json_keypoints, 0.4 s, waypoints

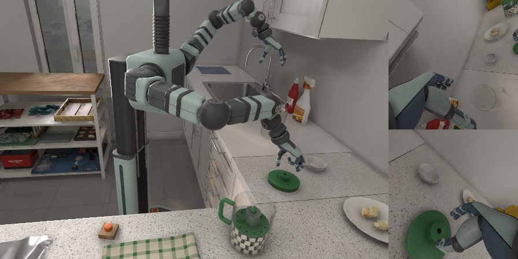R 618 -93 77, 0 0 -100, 100 0 0, 58, tips 13 4 104, 20 74 105, 6 75 105, -8 34 55. L 485 292 376, 0 0 -100, -100 0 0, 81, tips 13 10 103, 18 -89 104, 3 -89 105, -11 -90 102. Base. Camera 489 -951 604, -25 86 -45, 95 31 6
{"right": {"points": [618.7, -93.0, 196.7, 579.4, -92.9, 76.8, 657.1, -92.6, 76.5], "thumb": [12.6, 4.1, 104.3], "index": [19.8, 74.2, 105.3], "middle": [5.5, 74.7, 104.9], "ring": [-8.3, 33.8, 55.5]}, "left": {"points": [485.6, 291.8, 496.0, 435.1, 291.5, 376.1, 535.7, 291.5, 375.9], "thumb": [12.6, 10.3, 103.3], "index": [17.7, -89.0, 104.3], "middle": [3.4, -89.5, 105.3], "ring": [-10.6, -90.1, 102.1]}, "base": [0.0, 0.0, 0.000]}

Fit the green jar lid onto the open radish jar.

{"right": {"points": [617.5, -97.5, 155.8, 583.9, -97.4, 35.9, 650.4, -97.2, 35.7], "thumb": [12.6, 10.1, 104.3], "index": [19.9, 69.2, 105.3], "middle": [5.5, 69.7, 104.9], "ring": [-8.3, 33.8, 55.6]}, "left": {"points": [485.5, 290.7, 496.3, 435.1, 290.6, 376.3, 535.7, 290.7, 376.2]}, "base": [0.1, 0.0, 0.000]}
